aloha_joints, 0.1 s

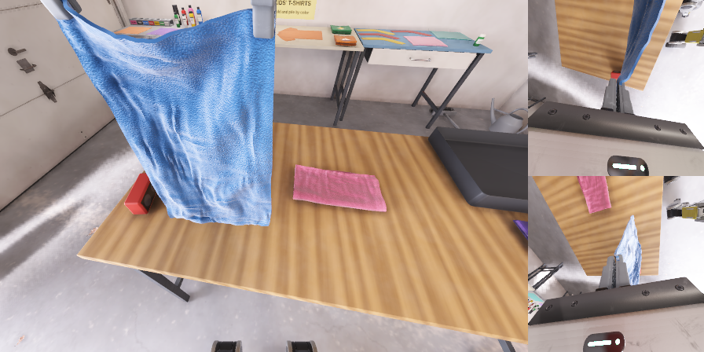R joints 131 14 -84 89 117 -102 -1, 369 -1 477, 24 0 -97, -96 16 -24, 3. L joints 132 49 -89 96 113 -107 -49, 409 227 485, 25 -6 -97, -95 18 -25, 3. Torso joints 448. Base. Head 0 48. Camera 118 0 519, 67 0 -74, 0 -100 0
[2.302, 0.863, -1.548, 1.681, 1.979, -1.872, -0.855, 0.02, 2.288, 0.236, -1.464, 1.557, 2.034, -1.780, -0.018, 0.02, 0.448, 0.000, 0.000, 0.000, 0.001, 0.839]

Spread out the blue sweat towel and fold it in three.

[2.307, 0.861, -1.557, 1.692, 1.978, -1.888, -0.819, 0.01, 2.303, 0.216, -1.468, 1.530, 2.038, -1.813, -0.031, 0.00, 0.448, 0.000, 0.000, 0.000, 0.001, 0.839]
